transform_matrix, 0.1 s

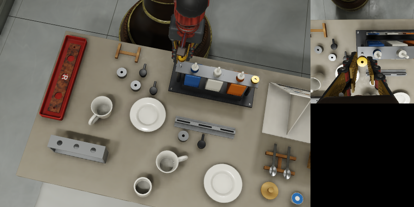R 474 352 204, 0 0 -100, -41 91 0, 22. Camera 964 582 1221, -29 -19 -94, -57 82 0
matrix: -0.913 -0.409 0.001 0.474 -0.409 0.913 -0.002 0.352 0.000 -0.002 -1.000 0.204; gripper: 0.022

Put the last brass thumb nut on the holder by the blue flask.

matrix: -0.914 -0.405 0.000 0.475 -0.405 0.914 0.000 0.352 0.000 0.000 -1.000 0.200; gripper: 0.017
